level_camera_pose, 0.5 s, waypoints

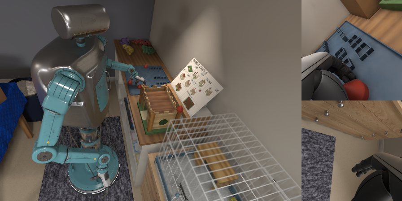R -159 1042 375, -53 83 -17, 73 35 -58, 96, tips 15 -12 123, 21 106 124, 4 106 125. L 34 953 1297, 0 100 0, -97 0 -26, 55, tips 15 -12 124, 21 -82 126, 4 -82 125. Base. Camera 1774, 10 65 75, 99 -15 0
R460761344447583483573535442096t500500500i500500500m500500500 L508738574500600500403500474055t500500500i500500500m500500500 B500500500

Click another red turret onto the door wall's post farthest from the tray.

L508738574500600499403500475028t501487499i500511499m500510500
